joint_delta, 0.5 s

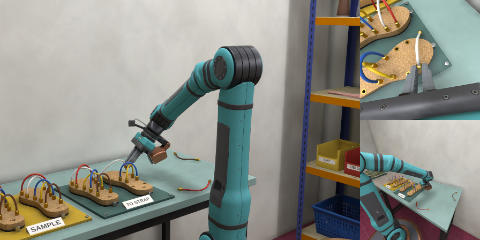R joints 11 -9 130 45 62 70, 548 49 69, 20 60 -78, 96 -26 5, 10. Camera -980 1003 627, 77 -61 -21, -62 -79 1

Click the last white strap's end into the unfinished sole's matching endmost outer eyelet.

R515506508542514465490
